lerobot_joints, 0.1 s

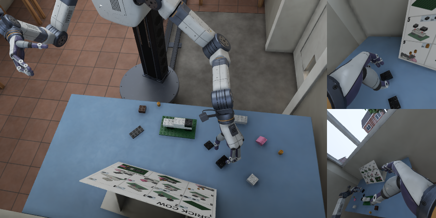R joints 36 18 -8 112 75 -72 60, 539 -48 341, -19 96 -20, 98 19 -3, 96, tips 15 -12 123, 21 106 124, 4 106 125, -13 107 122, -28 104 102. L joints -5 54 29 84 34 -61 51, 477 712 78, 34 -7 -94, -42 -90 -8, 54, tips 15 -13 125, 24 -81 125, 6 -81 125, -10 -40 66, -22 -40 59. Torso joints 614. Base. Camera 838 742 1002, -40 -31 -86, -48 87 -9
{"right_j1.pos": 35.9, "right_j2.pos": 17.7, "right_j3.pos": -7.6, "right_j4.pos": 111.7, "right_j5.pos": 75.1, "right_j6.pos": -71.9, "right_j7.pos": 59.7, "right_grip.pos": 100, "right_thumb_x.pos": 14.9, "right_thumb_y.pos": -12.0, "right_thumb_z.pos": 123.1, "right_index_x.pos": 21.1, "right_index_y.pos": 105.6, "right_index_z.pos": 124.2, "right_middle_x.pos": 3.9, "right_middle_y.pos": 106.3, "right_middle_z.pos": 125.3, "right_ring_x.pos": -12.6, "right_ring_y.pos": 106.7, "right_ring_z.pos": 121.6, "right_little_x.pos": -28.1, "right_little_y.pos": 104.4, "right_little_z.pos": 102.2, "left_j1.pos": -5.2, "left_j2.pos": 53.7, "left_j3.pos": 28.9, "left_j4.pos": 84.0, "left_j5.pos": 34.0, "left_j6.pos": -61.4, "left_j7.pos": 50.7, "left_grip.pos": 56, "left_thumb_x.pos": 14.9, "left_thumb_y.pos": -12.6, "left_thumb_z.pos": 124.6, "left_index_x.pos": 23.9, "left_index_y.pos": -81.4, "left_index_z.pos": 125.3, "left_middle_x.pos": 5.9, "left_middle_y.pos": -81.4, "left_middle_z.pos": 125.2, "left_ring_x.pos": -10.0, "left_ring_y.pos": -40.4, "left_ring_z.pos": 66.1, "left_little_x.pos": -21.8, "left_little_y.pos": -39.6, "left_little_z.pos": 59.4, "t1.pos": 614.2, "forward.pos": 0.0, "left.pos": 0.0, "turn_left.pos": 0.0}

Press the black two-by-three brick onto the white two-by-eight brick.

{"right_j1.pos": 35.9, "right_j2.pos": 17.7, "right_j3.pos": -7.5, "right_j4.pos": 111.7, "right_j5.pos": 75.1, "right_j6.pos": -71.9, "right_j7.pos": 59.7, "right_grip.pos": 100, "right_thumb_x.pos": 14.9, "right_thumb_y.pos": -12.0, "right_thumb_z.pos": 123.1, "right_index_x.pos": 21.1, "right_index_y.pos": 105.6, "right_index_z.pos": 124.2, "right_middle_x.pos": 3.9, "right_middle_y.pos": 106.3, "right_middle_z.pos": 125.3, "right_ring_x.pos": -12.6, "right_ring_y.pos": 106.7, "right_ring_z.pos": 121.6, "right_little_x.pos": -28.1, "right_little_y.pos": 104.3, "right_little_z.pos": 102.2, "left_j1.pos": -2.6, "left_j2.pos": 53.2, "left_j3.pos": 26.6, "left_j4.pos": 81.0, "left_j5.pos": 31.0, "left_j6.pos": -60.2, "left_j7.pos": 52.8, "left_grip.pos": 56, "left_thumb_x.pos": 14.6, "left_thumb_y.pos": -12.8, "left_thumb_z.pos": 124.7, "left_index_x.pos": 23.9, "left_index_y.pos": -81.2, "left_index_z.pos": 125.3, "left_middle_x.pos": 5.9, "left_middle_y.pos": -81.4, "left_middle_z.pos": 125.2, "left_ring_x.pos": -10.0, "left_ring_y.pos": -40.4, "left_ring_z.pos": 66.1, "left_little_x.pos": -20.8, "left_little_y.pos": -39.6, "left_little_z.pos": 58.9, "t1.pos": 614.3, "forward.pos": -0.1, "left.pos": 0.0, "turn_left.pos": 0.0}
